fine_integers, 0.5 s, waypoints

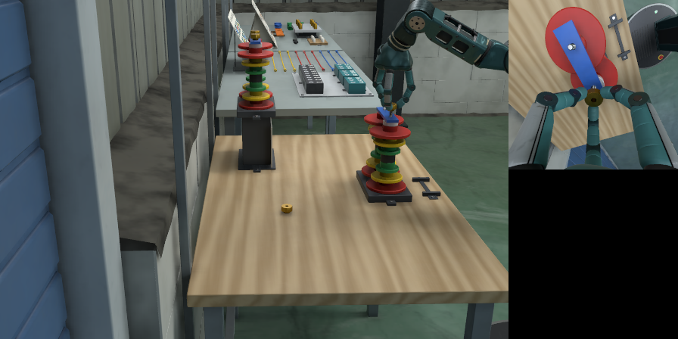R 503 -122 264, 0 0 -100, -59 81 0, 24, tips 0 -19 152, 18 10 152, -18 10 152. Base. Camera 858 1430 650, 1 -94 -35, -100 0 -1
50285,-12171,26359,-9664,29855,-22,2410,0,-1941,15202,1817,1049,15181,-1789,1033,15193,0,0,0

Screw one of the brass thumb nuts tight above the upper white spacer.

50042,-11988,26437,-9665,29869,-4,877,0,-1094,14876,900,339,14738,-896,187,14678,6,0,-1
